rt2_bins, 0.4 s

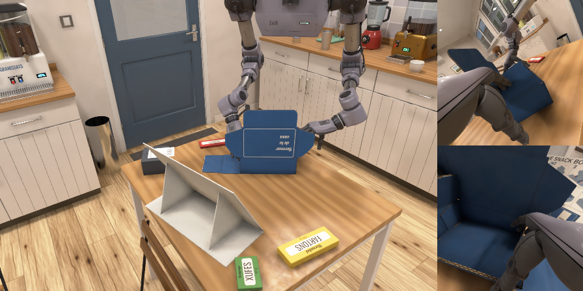R 253 -132 65, -7 42 -91, 99 17 0, 96, tips 15 -22 118, 27 115 119, 5 116 120, -17 118 115, -42 110 97. L 226 123 116, 9 -37 -93, -22 90 -38, 96, tips 15 11 123, 26 -104 125, 5 -105 125, -16 -105 122, -39 -99 105. Base. Camera 1444 123 810, -82 -27 -51, -29 96 -4

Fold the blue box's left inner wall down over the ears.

0 128 128 128 128 128 128 0 128 128 128 128 128 128 128 126 128 128 127 128 128 128 128 127 107 132 128 128 126 19 129 125 129 128 130 128 128 130 127 128 132 128 128 130 128 128 128 128
